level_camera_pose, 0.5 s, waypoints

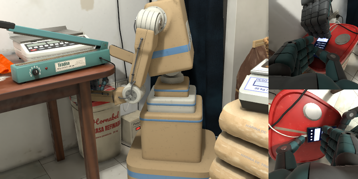R -276 628 1888, -21 94 -27, -55 -35 -76, 59, tips 0 -44 181, 43 40 183, 14 40 183, -14 40 183, -43 40 183. L -340 624 1771, -3 30 95, 92 39 -10, 0, tips 0 10 180, 43 -8 184, 14 -8 184, -14 -8 184, -43 -9 184. Camera 1120, -2 33 94, 100 5 0
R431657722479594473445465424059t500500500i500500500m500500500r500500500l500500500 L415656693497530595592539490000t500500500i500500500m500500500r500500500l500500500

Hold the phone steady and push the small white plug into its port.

R429659720477592470445462425046t500508499 L417656695499529596592538490000t500499499i500502499m500503499r500503499l500502499
